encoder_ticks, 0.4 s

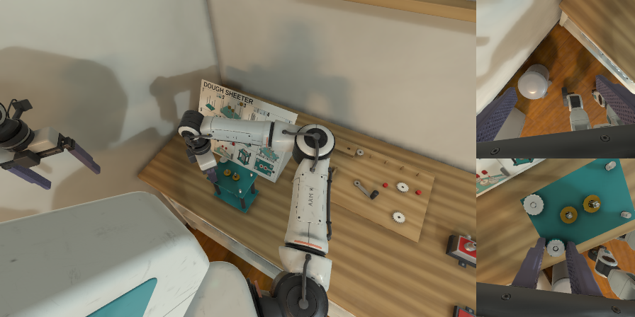R joints 101 34 -94 94 -81 91 145, 479 -145 177, 0 0 -100, -99 -10 0, 34. L joints 131 31 -114 73 123 -99 37, 509 222 348, 0 0 -100, 0 -100 0, 128. Torso joints 392. Base. Camera 44 -180 890, 54 -8 -84, -30 -95 -10
3198,2432,974,3123,1130,3084,3695,34,3534,2404,749,2880,3444,920,2470,128,392,0,0,2048

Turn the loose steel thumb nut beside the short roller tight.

3184,2432,994,3122,1119,3097,3118,34,3534,2404,749,2879,3444,920,2470,128,392,0,0,2048
